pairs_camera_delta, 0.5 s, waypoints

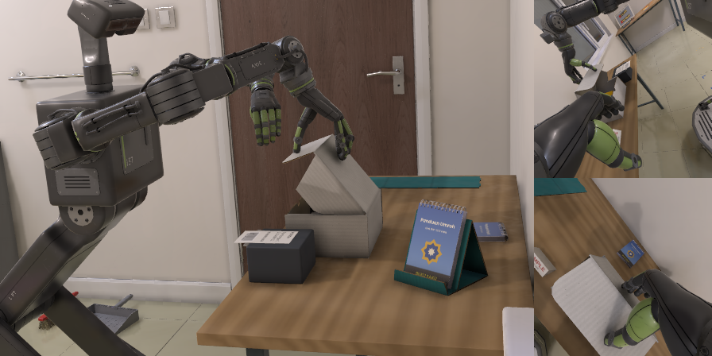R 114 -60 1637, -13 97 22, 99 12 6, 82, tips 15 -2 124, 21 96 127, 4 95 125, -12 96 121, -28 96 107. L -15 -97 1962, 8 100 2, -4 -2 100, 82, tips 15 2 124, 21 -95 126, 4 -95 125, -12 -96 121, -28 -96 107. Base. Camera 539, -7 -97 -23

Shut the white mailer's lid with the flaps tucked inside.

R: position x=-19 y=+32 z=+13 rotation rx=+0.5 ry=+2.9 rz=-14.4 grip=-9 thumb thumb_x=+0 thumb_y=+8 thumb_z=+1 index index_x=+0 index_y=+1 index_z=+0 middle middle_x=+0 middle_y=-3 middle_z=+0 ring ring_x=+0 ring_y=-3 ring_z=+0 little little_x=+0 little_y=-1 little_z=+0 | L: position x=+0 y=+0 z=+0 rotation rx=+0.0 ry=+0.0 rz=-0.1 grip=+1 thumb thumb_x=+0 thumb_y=+1 thumb_z=+0 index index_x=+0 index_y=+0 index_z=+0 middle middle_x=+0 middle_y=+0 middle_z=+0 ring ring_x=+0 ring_y=+0 ring_z=+0 little little_x=+0 little_y=+0 little_z=+0 | base forward=+0 left=+0 turn_left=+0.0
